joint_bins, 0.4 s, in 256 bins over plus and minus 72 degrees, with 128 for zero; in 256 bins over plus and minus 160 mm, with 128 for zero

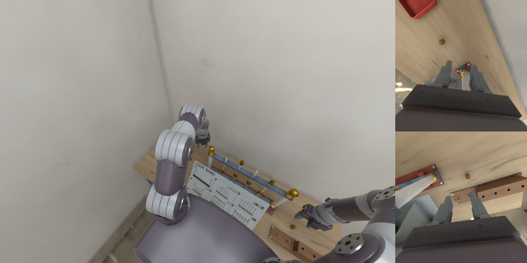R joints 24 34 41 91 1 14 163, 380 -329 178, -1 1 -100, -13 -99 -1, 44. L joints 17 40 47 60 1 33 -153, 482 315 182, 0 -1 -100, 70 -71 0, 44. Torso joints 856. Base. Camera 8 42 969, 55 36 -76, 55 -84 0

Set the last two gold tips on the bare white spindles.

135 154 126 107 131 125 124 118 143 145 130 120 129 116 127 119 128 128 128 128
